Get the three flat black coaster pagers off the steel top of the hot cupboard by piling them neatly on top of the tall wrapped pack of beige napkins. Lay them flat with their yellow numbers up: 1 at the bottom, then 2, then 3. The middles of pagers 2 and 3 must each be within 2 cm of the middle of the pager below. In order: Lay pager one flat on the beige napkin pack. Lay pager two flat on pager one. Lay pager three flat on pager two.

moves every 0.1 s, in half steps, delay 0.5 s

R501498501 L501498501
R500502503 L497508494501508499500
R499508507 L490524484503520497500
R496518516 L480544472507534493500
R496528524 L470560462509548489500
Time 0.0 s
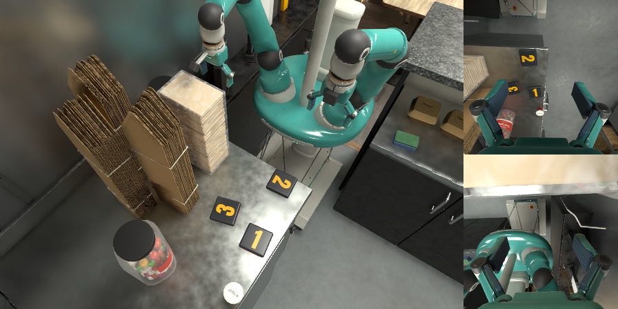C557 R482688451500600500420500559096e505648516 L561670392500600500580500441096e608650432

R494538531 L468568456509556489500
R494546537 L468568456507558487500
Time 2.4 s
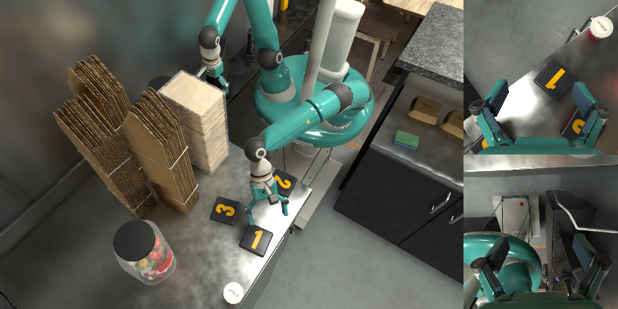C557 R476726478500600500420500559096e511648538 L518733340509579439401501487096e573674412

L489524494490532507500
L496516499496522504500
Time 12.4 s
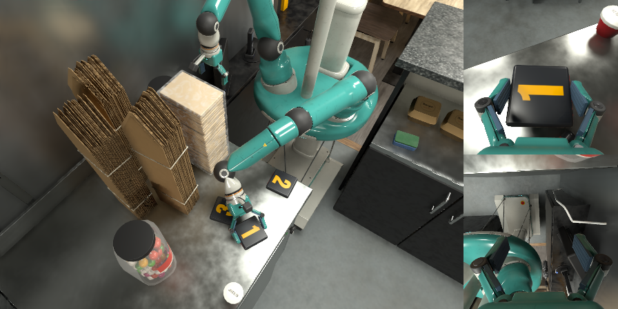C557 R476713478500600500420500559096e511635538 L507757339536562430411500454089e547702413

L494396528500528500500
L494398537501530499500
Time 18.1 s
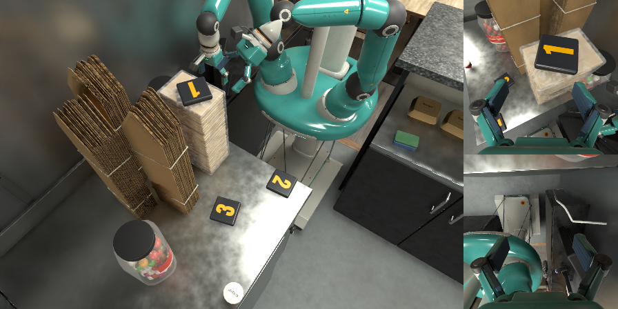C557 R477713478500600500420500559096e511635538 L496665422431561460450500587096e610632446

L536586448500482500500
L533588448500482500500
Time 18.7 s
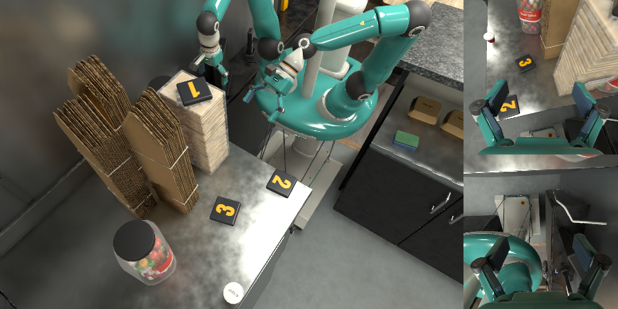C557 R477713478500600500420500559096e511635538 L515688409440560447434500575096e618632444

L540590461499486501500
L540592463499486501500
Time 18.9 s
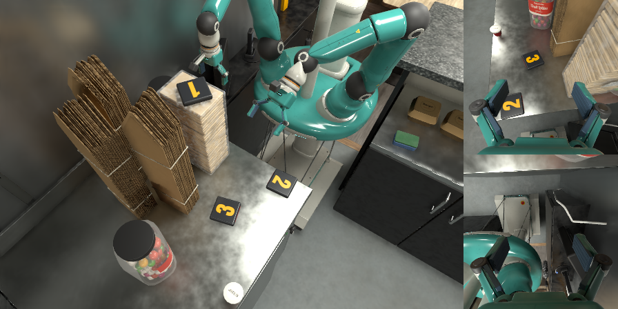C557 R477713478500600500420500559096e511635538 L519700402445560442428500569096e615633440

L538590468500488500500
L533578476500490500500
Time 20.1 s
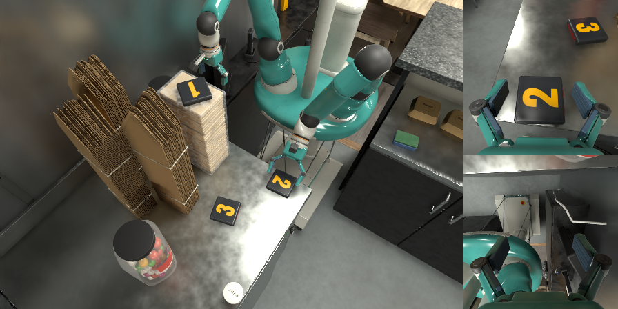C557 R476713478500600500420500559096e511635538 L537747385459559431414500551096e590647418

L500532500
L501522501
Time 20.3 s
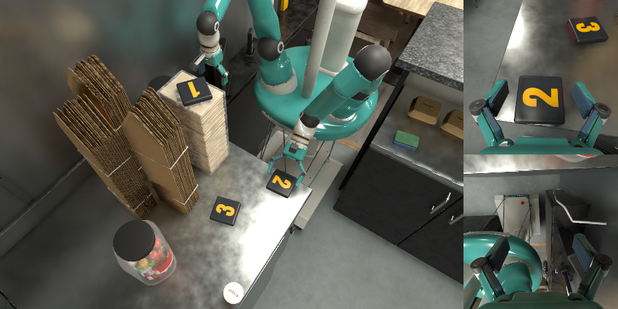C557 R477713478500600500420500559096e511635538 L537747385459559431414500551096e590647418

L501514501
hold
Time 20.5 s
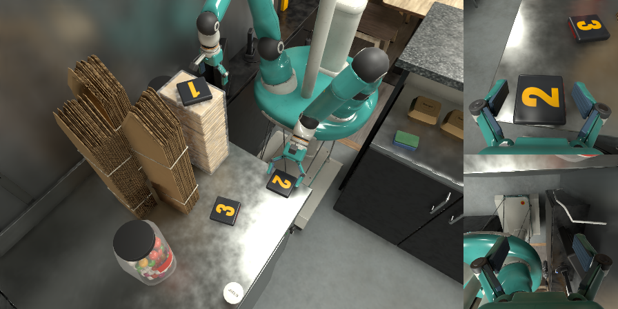C557 R477713478500600500420500559096e511635538 L536751384459559431414500551096e587650416

L501500501499500499500
hold
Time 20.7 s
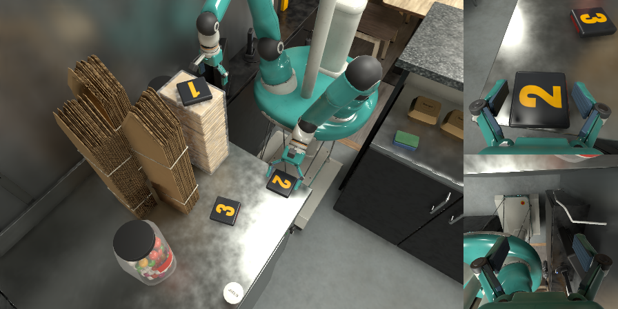C557 R476713478500600500420500559096e511635538 L536754384459559431414500551096e585652414

hold
L500498500500500500483
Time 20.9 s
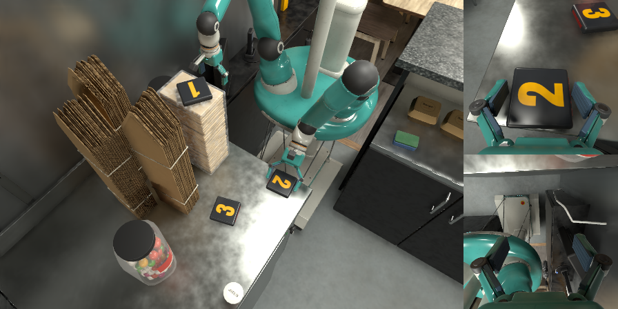C557 R477713478500600500420500559096e511635538 L536756384459559430414500551096e583655413

hold
hold
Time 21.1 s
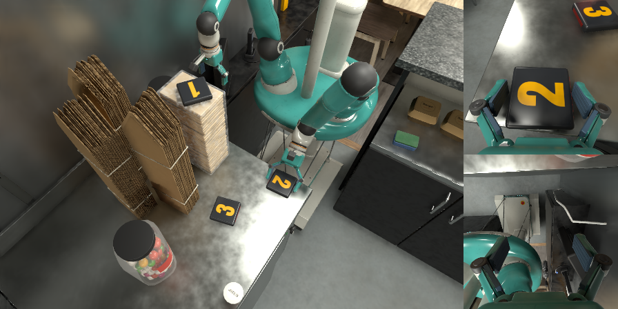C557 R476713478500600500420500559096e511635538 L536757384459559430414500551096e583655412

hold
hold
hold
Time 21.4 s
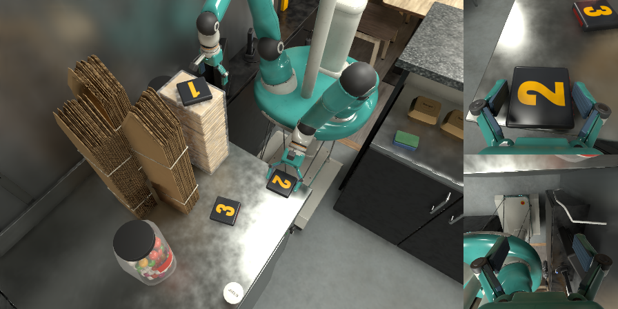C557 R477713478500600500420500559096e511635538 L536757384459559430414501551096e582656412

L500492500
L500474500501500501500
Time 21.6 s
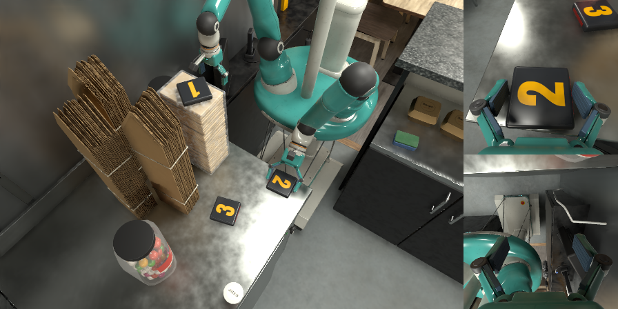C557 R476713478500600500420500559096e511635538 L536757384459559430414501551093e582656412

L497450503
L487422504
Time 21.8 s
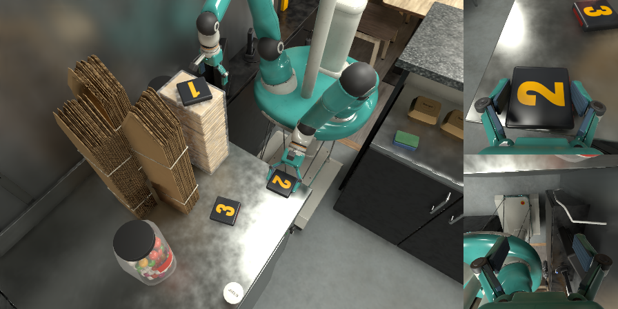C557 R477713478500600500420500559096e511635538 L536757384459559430414501551089e582656412

L473402504500502500500
L463396508500506500500
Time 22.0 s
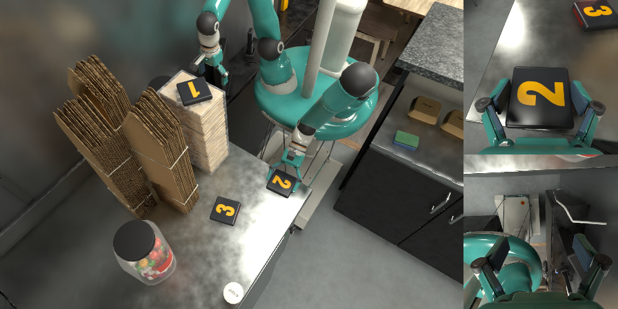C557 R477713478500600500420500559096e511635538 L536757384459559430414501551089e582656412

L459396513499506501500
L460396514499508501500
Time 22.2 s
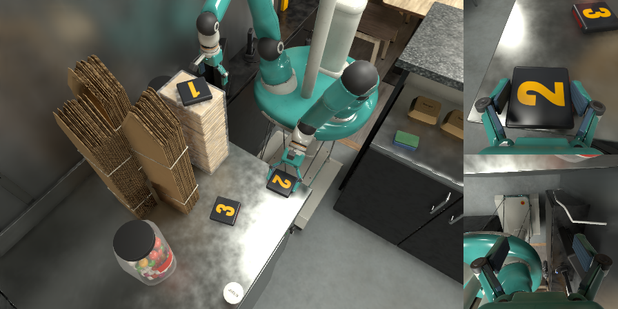C557 R476713478500600500420500559096e511635538 L536754384459559430414500551089e586651415

L463396517500508500500
L467394521500510500500
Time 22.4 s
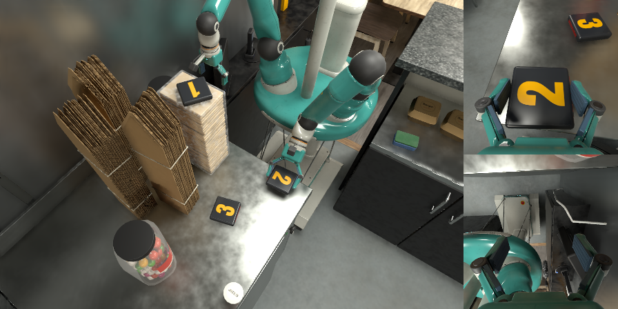C557 R477713478500600500420500559096e511635538 L535747384459559430414500551089e589648418

L470396527500512500500
L473396530500514500500
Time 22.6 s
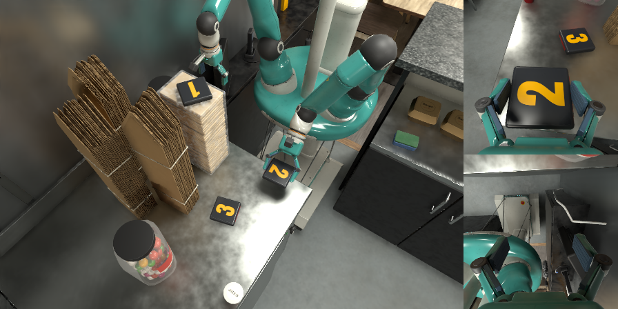C557 R477713478500600500420500559096e511635538 L530733385457559431415500553089e598639428

L474396531500514500500
L477398534500516500500
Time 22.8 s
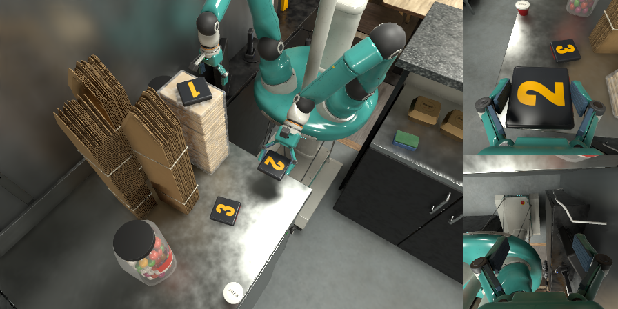C557 R476713478500600500420500559096e511635538 L525722387455558433417500556089e604636433

L474398537500516500500
L472400539500518500500
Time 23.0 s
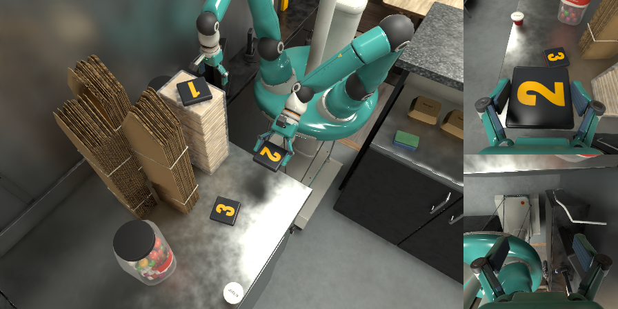C557 R476713478500600500420500559096e511635538 L523713389453559434418500558089e607635435

L470404544500520500500
L463408548500522500500
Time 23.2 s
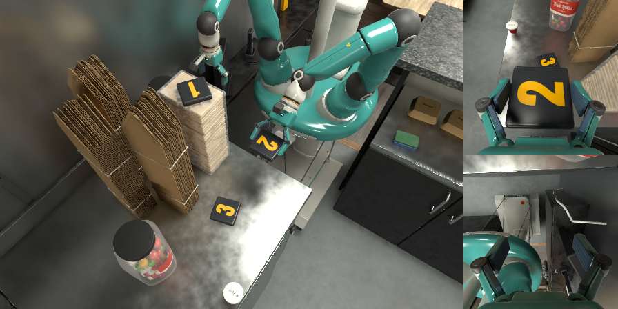C557 R477713478500600500420500559096e511635538 L519699393449559437422500563089e614633440

L456414552499522501500
L442430558499524501500
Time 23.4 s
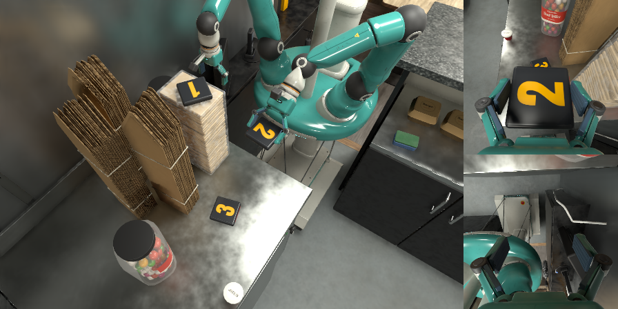C557 R477713478500600500420500559096e511635538 L516688397445559440426500568089e617633442

L428446561500526500500
L415468556500526500500
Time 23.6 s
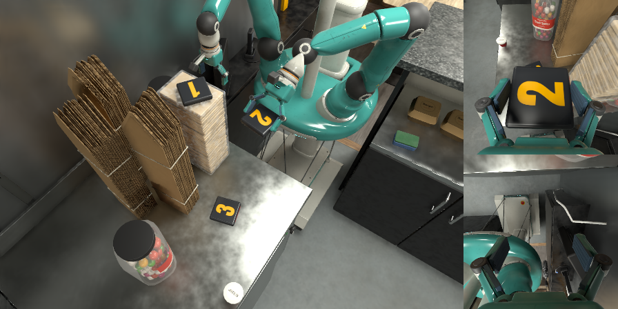C557 R477713478500600500420500559096e511635538 L513677401441559444431500572089e618633443

L409488551499526501500
L416500538499526501500
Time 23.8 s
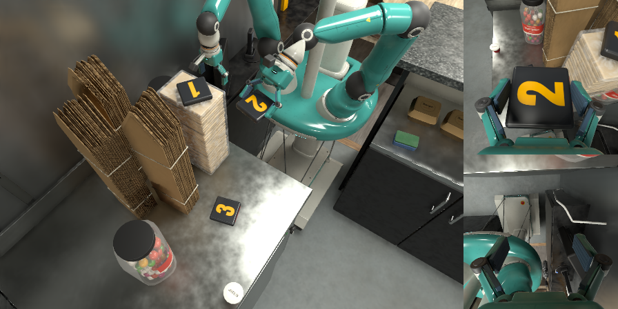C557 R477713478500600500420500559096e511635538 L510669405438559448436500577089e617632444

L429504522500522503500
L449506505501516501500
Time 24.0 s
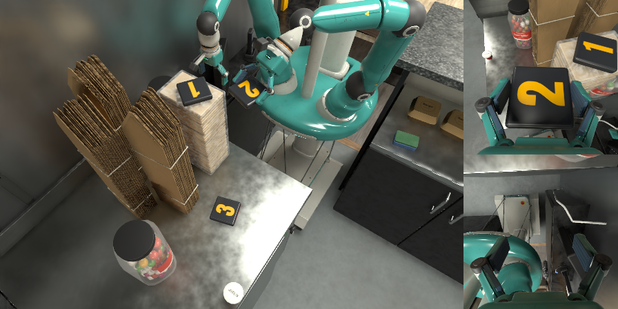C557 R477713478500600500420500559096e511635538 L501660414432559455445500583089e610632445

L467504498500510500500
L483500497499506501500
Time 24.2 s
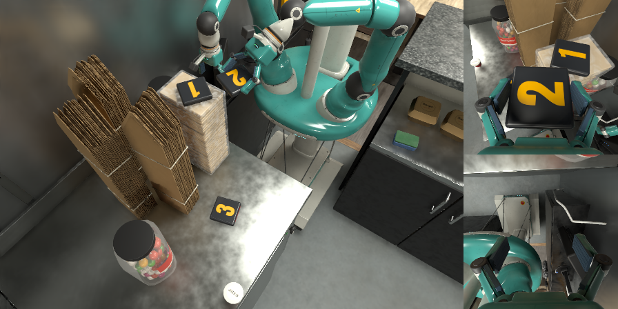C557 R477713478500600500420500559096e511635538 L491658420429559462453500588089e602633445

hold
hold
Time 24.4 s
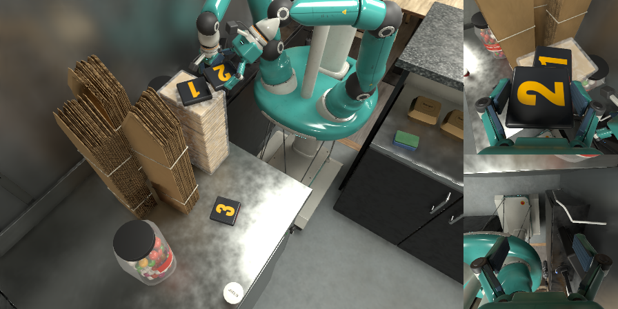C557 R476713478500600500420500559096e511635538 L482658423425559469462500592089e595634445

hold
hold
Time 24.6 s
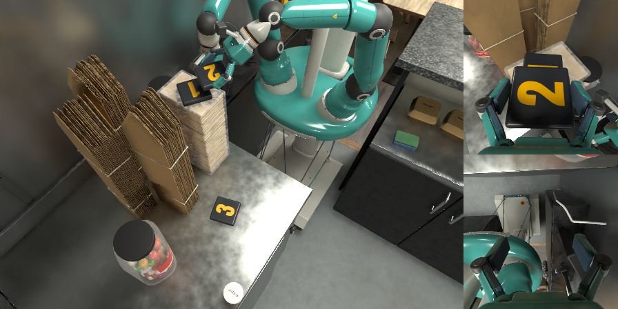C557 R476713478500600500420500559096e511635538 L477659424424559473467500594089e592635445

hold
L476504493
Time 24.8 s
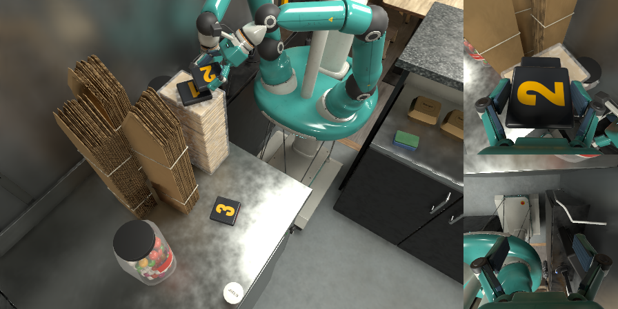C557 R476713478500600500420500559096e511635538 L476659423423558474468500595089e591635444

L449512486
L445520484501498499500
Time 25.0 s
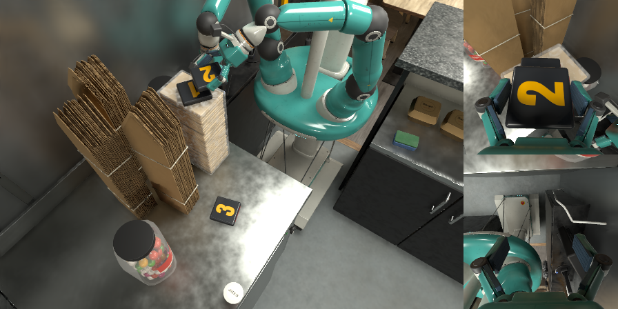C557 R477713478500600500420500559096e511635538 L476659423423558474468500595089e591635444

L458520486
L479514493
L493510499
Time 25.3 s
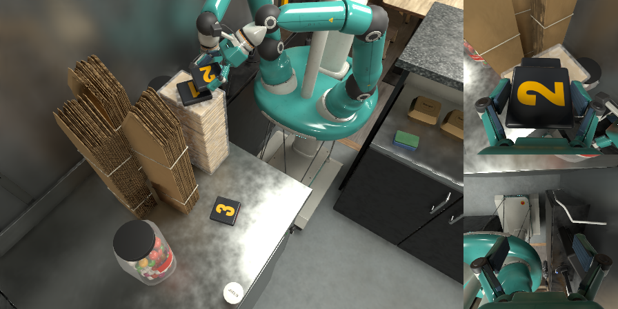C557 R476713478500600500420500559096e511635538 L476659423423558474468500595089e591635444

hold
hold
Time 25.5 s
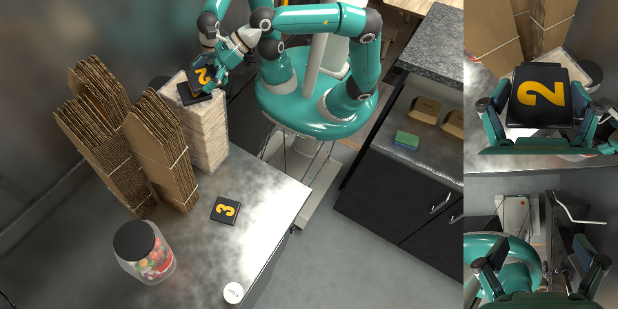C557 R477713478500600500420500559096e511635538 L470661422423559474468500595089e585637444

hold
hold
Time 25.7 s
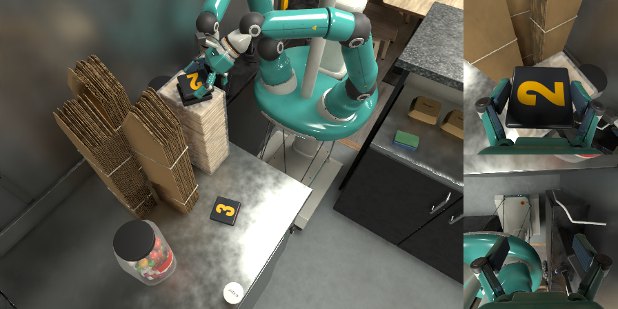C557 R476713478500600500420500559096e511635538 L465664420424559474468500595089e579640443

L500498500500500500510
hold
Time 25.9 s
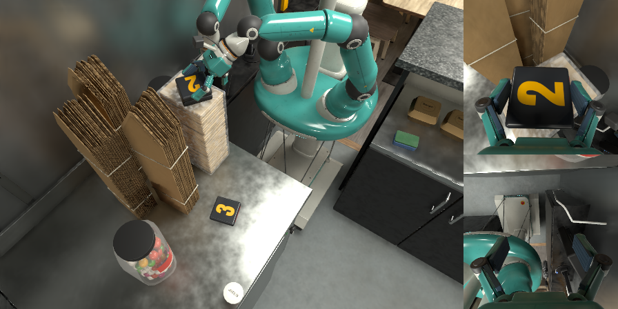C557 R477713478500600500420500559096e511635538 L464665420424559474468500595089e579640443

hold
hold
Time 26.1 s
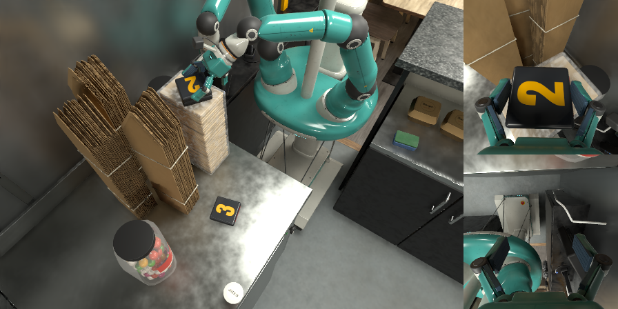C557 R476713478500600500420500559096e511635538 L464665420424559474468500595089e579640443

L503494503
L514478506
L527460507
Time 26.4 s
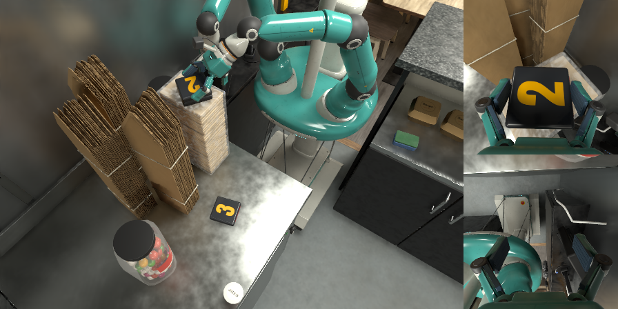C557 R477713478500600500420500559096e511635538 L464665419424559474468500595089e579640443

L550448499500498500500
L571446486500494500500
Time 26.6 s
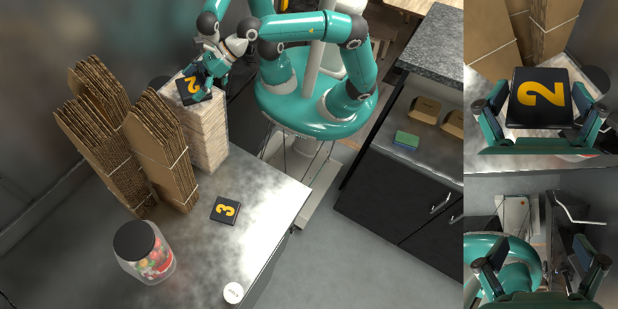C557 R476713478500600500420500559096e511635538 L464665419424559474468500595096e579640443

L582464466500490500500
L584488448501486499500
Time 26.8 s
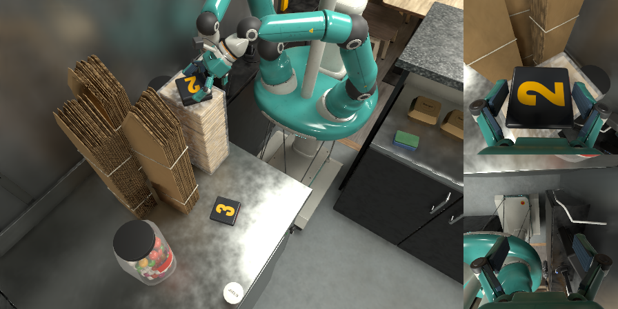C557 R476713478500600500420500559096e511635538 L464664420424559474468500595096e580640443

L579510435501486499500
L571528432500486500500
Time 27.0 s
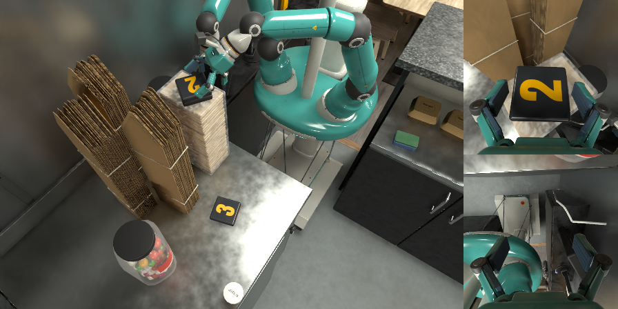C557 R476713478500600500420500559096e511635538 L467661420423559474468500595096e582639444

L558546431499484499500
L546558432499484499500
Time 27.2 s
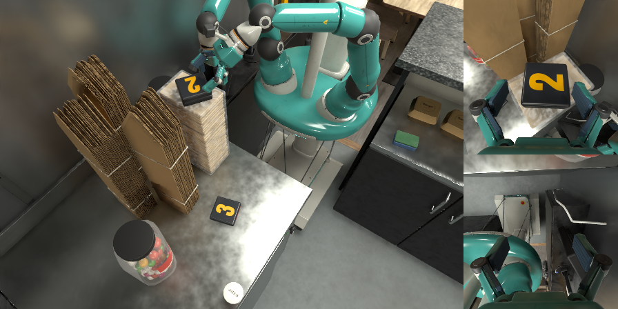C557 R476713478500600500420500559096e511635538 L477654418424558471465500594096e593635443

L530572436500482500500
L517582441500482500500
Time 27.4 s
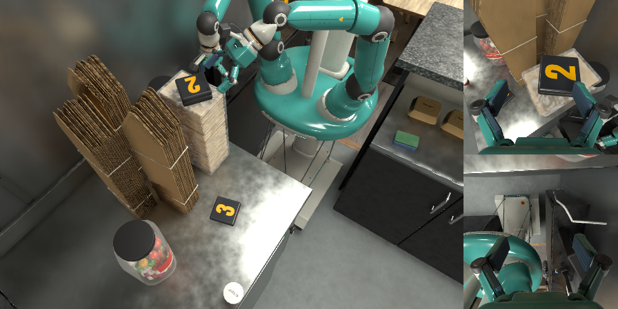C557 R477713478500600500420500559096e511635538 L484654413425559468461500592096e596635442

L507586445501482499500
L497588449501480499500
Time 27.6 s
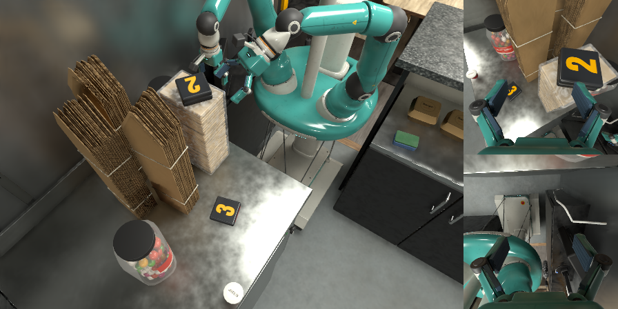C557 R477713478500600500420500559096e511635538 L494658404428558464455500589096e606634440

L490588453499480499500
L486590455497480500500
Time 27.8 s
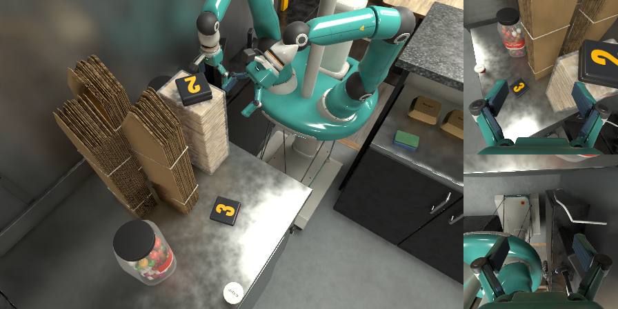C557 R477713478500600500420500559096e511635538 L497663398429559460451500587096e608634439

L483590455499478501500
L480590458500476500500
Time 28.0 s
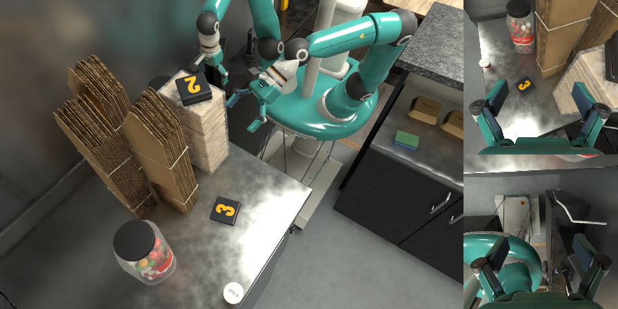C557 R477713478500600500420500559096e511635538 L499673391432559455445500583096e608634437

L478588457500476500500
L473588459499476501500
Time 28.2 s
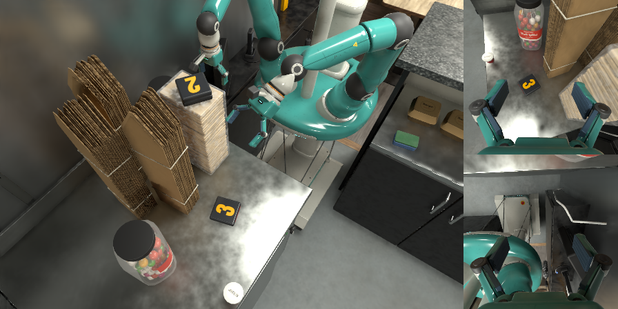C557 R477713478500600500420500559096e511635538 L499686384437559450437500578096e601637433

L473588459499474501500
L472588460500472500500
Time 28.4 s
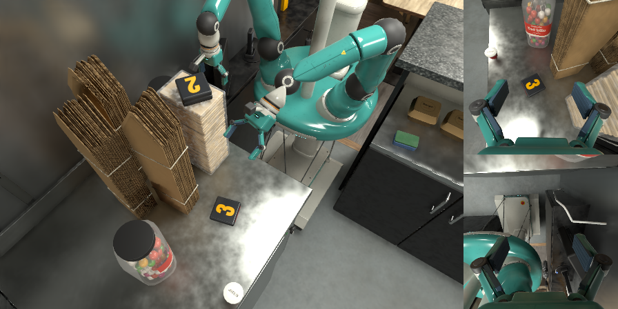C557 R477713478500600500420500559096e511635538 L498693380440559446433500574096e598638432

L472590463499472499500
L475588466497474500500
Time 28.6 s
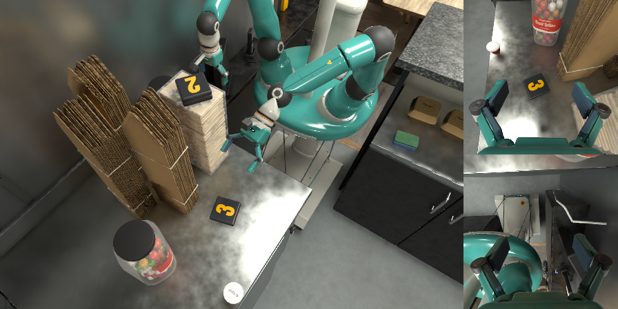C557 R477713478500600500420500559096e511635538 L495706374446559440425500567096e587643426

L479576473499476501500
L485564482499480501500
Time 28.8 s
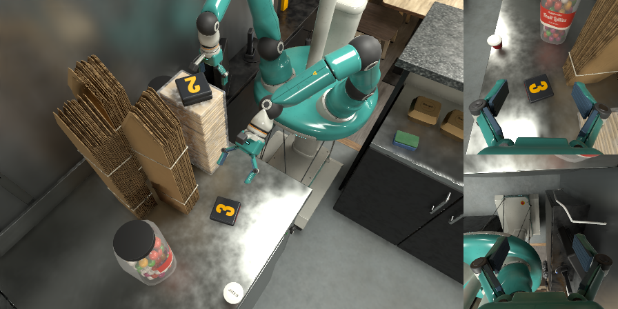C557 R477713478500600500420500559096e511635538 L492717369452559435420500560096e579649423

L490546490497486500500
L496530496500490500500
